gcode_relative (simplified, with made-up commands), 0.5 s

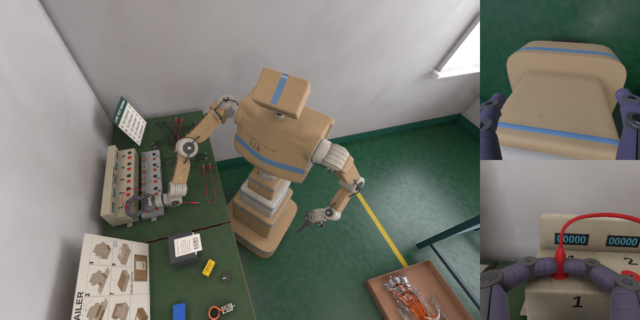R 662 -426 893, 76 -65 -2, -65 -76 1, 4, tips 0 -11 129, 0 10 130. L 26 314 501, -13 -23 -96, 99 7 -15, 126, tips 0 75 146, 0 -74 147. Base. Camera 740 268 1890, -51 -33 -80, -57 82 2

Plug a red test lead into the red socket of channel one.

T1 G91 G1 X0.8 Y0.1 Z1.3 A0.0 B0.0 C0.0 S2.2
T1 M100 (thumb) 0.0 -14.1 9.0
T1 M100 (index) 0.0 22.3 15.1
T2 G91 G1 X-0.4 Y-0.1 Z0.0
